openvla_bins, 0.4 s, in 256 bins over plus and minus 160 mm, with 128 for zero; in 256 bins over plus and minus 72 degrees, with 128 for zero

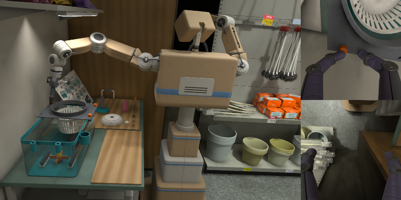R 355 -353 1617, -7 93 36, -100 -5 -7, 126, tips 0 -74 146, 0 74 147. L -561 2 1221, -27 91 30, 29 38 -88, 22, tips 0 21 146, 0 -18 144. Base. Camera 711, 7 -93 -37

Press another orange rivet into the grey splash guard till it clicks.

128 128 128 128 128 128 255 128 128 128 128 128 128 129 114 122 128 128 128 50 128 128 128 128 129 128 128 128 128
